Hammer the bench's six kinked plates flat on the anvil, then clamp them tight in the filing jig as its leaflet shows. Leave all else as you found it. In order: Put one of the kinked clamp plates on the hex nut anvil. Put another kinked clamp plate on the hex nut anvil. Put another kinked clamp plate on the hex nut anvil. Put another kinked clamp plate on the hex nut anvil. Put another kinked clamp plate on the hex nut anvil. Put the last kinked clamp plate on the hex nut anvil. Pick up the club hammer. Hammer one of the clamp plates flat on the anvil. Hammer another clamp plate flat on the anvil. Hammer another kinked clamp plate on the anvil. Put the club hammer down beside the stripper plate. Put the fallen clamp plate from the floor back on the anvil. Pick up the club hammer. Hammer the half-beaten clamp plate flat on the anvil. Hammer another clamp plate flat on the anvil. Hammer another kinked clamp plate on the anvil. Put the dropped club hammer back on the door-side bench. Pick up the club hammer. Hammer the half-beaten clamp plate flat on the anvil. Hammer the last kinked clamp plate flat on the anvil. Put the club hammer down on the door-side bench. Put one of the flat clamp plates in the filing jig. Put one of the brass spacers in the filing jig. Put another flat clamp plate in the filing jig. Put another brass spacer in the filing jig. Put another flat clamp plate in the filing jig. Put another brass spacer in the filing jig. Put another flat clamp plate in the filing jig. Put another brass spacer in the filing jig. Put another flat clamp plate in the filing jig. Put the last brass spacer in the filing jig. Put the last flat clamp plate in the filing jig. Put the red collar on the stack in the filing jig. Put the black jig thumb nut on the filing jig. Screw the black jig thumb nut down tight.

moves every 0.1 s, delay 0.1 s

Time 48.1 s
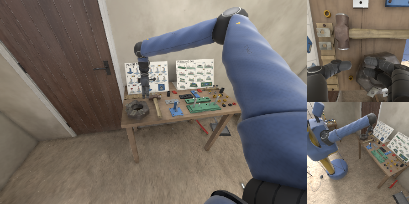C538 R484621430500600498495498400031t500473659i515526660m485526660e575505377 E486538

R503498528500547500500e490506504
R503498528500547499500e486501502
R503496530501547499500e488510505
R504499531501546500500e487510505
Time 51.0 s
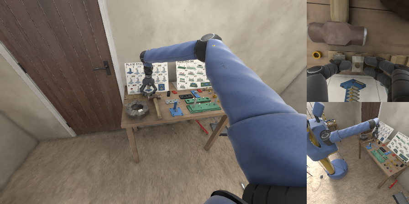C538 R488639459498600500402498482031t500473659i515526660m485526660e564523383 E486538

Rt500505500i500495500m500495500
hold
Ri500495500m500495500
Rt500499500i500495500m500495500
Rt500499499i500499499m500499499
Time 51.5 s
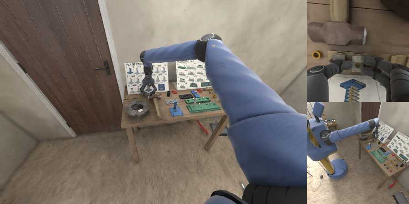C538 R488639459498600500402498482023t500476659i515522661m485522661e564523383 E486538

Rt500502498i500498499m500498499
hold
Rt500504498i500498499m500498499
hold
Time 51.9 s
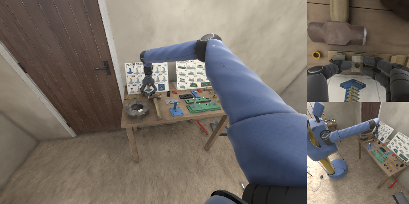C538 R489639459498600500402498482023t500475659i515521660m485521660e564523383 E486538

hold
hold
hold
R499487499500498500500
R499476499500495500500e494487497
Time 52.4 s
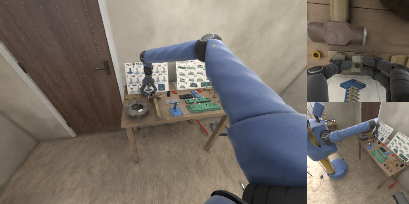C538 R489638459498600500402498481023t500475659i515521660m485521660e564522383 E486538

R499467499500483500500e492479495
R500467497500470500500e490475494
R499470494500460500500
R499477490500456499500
